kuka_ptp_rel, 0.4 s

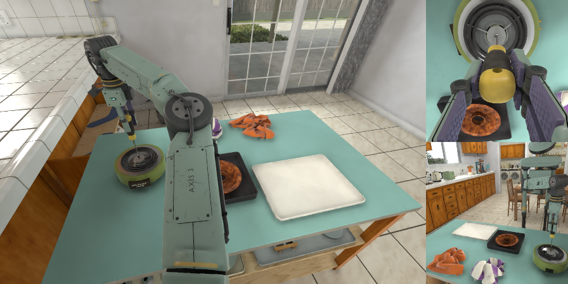R joints 24 106 -88 53 -79 101 -41, 878 36 249, 0 0 -100, 95 -33 0, 31. Torso joints 608. Base. Head -22 40. Camera 233 -32 643, 71 -29 -64, -37 -93 0

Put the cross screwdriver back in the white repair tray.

PTP_REL {A1 0.13, A2 0.12, A3 -0.17, A4 0.33, A5 0.16, A6 -0.15, A7 4.38}
GRIP(1.0)
